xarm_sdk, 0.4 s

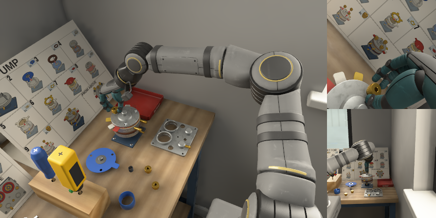R 535 -234 107, -2 0 -100, 100 8 -2, 21, tips 14 22 104, 21 56 106, 4 55 105. Base. Camera 143 204 638, 33 -64 -69, -90 -43 -3
arm.set_servo_cartesian([535.2, -233.6, 107.4, -179.0, -0.2, 94.4])
arm.set_gripper_position(219)
arm.move_thumb(13.9, 22.2, 104.3)
arm.move_index(21.4, 55.9, 105.8)
arm.move_middle(4.5, 55.2, 104.9)
base.move(0.0, 0.0, 0.0)

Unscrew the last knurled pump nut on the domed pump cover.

arm.set_servo_cartesian([534.0, -233.1, 106.2, -179.3, -0.1, 34.4])
arm.set_gripper_position(226)
arm.move_thumb(12.9, 22.1, 104.4)
arm.move_index(20.9, 56.2, 105.8)
arm.move_middle(5.5, 56.2, 104.9)
